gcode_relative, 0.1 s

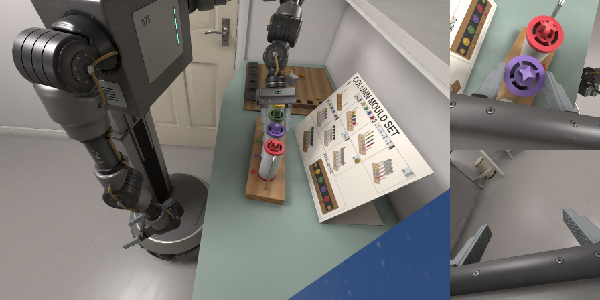R 16 -327 587, -71 -60 -37, -47 79 -39, 110. L 482 -11 1032, 24 -60 -76, -93 -37 0, 57. Base. Camera 472 -544 1487, -18 65 -74, 95 30 2

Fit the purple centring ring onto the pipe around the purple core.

T2 G91 G1 X0.0 Y0.0 Z0.0 A0.0 B0.0 C0.0 S68.2
